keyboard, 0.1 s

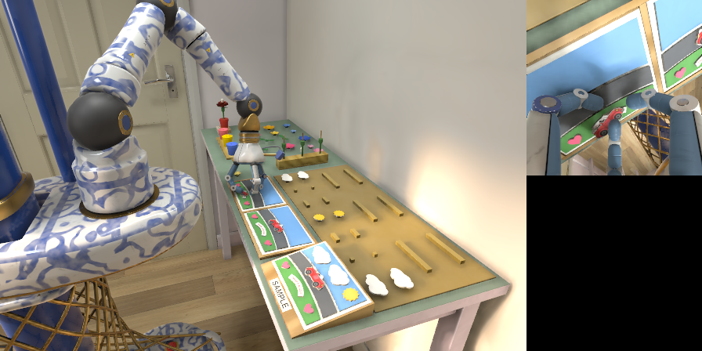R -55 460 819, -3 95 -32, -62 -27 -74, 34, tips 0 -24 132, 23 13 133, -22 13 132. Base. Camera 470, -1 44 90, 100 3 0

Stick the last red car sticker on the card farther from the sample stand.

> r2 z3
